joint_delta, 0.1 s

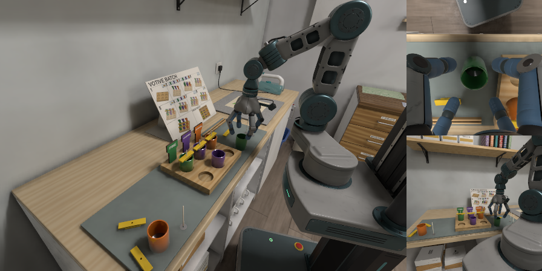R joints 76 -70 -7 139 0 49 -33, 337 -190 105, 0 0 -100, 90 43 0, 80, tips 0 -49 157, 49 0 157, 0 49 158, -49 0 158. Torso joints 572. Camera 357 580 520, 17 -84 -52, -97 -23 5

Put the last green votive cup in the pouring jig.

R515480515495502490504498t500503500i498500500m500497500r503500500
